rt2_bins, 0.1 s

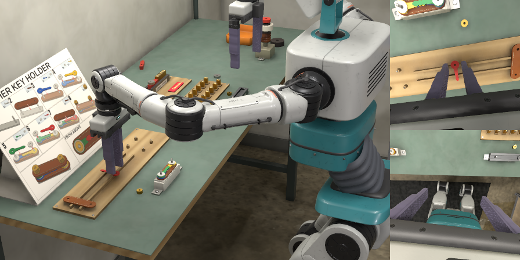R 304 27 266, 0 0 -100, 0 -100 0, 128. L 512 405 43, 0 0 -100, -10 99 0, 31. Base. Camera -460 1591 963, 45 -75 -47, -86 -50 -3

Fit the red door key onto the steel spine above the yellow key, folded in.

0 128 128 128 128 128 128 0 128 128 126 128 128 130 193 128 128 128
